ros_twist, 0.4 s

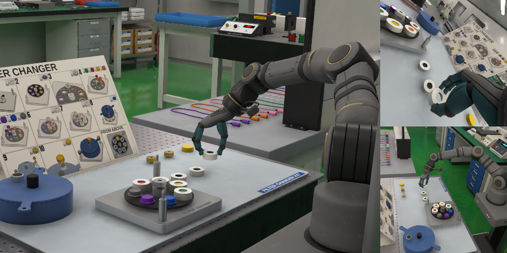R 543 -238 71, 1 -1 -100, 81 59 0, 32, tips 13 17 105, 20 61 106, 5 60 105. Base. Camera -357 995 537, 60 -76 -26, -78 -63 4

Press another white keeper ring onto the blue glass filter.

twist: {linear: {x: -0.083, y: 0.215, z: 0.072}, angular: {x: 0.00, y: 0.01, z: 0.08}}
gripper: {position: 0.016}
thumb: {thumb_x: 0.000, thumb_y: 0.006, thumb_z: -0.001}
index: {index_x: 0.002, index_y: -0.003, index_z: 0.000}
middle: {middle_x: 0.000, middle_y: -0.005, middle_z: -0.001}
cmd_vel: {linear: {x: 0.000, y: 0.000}, angular: {z: 0.000}}
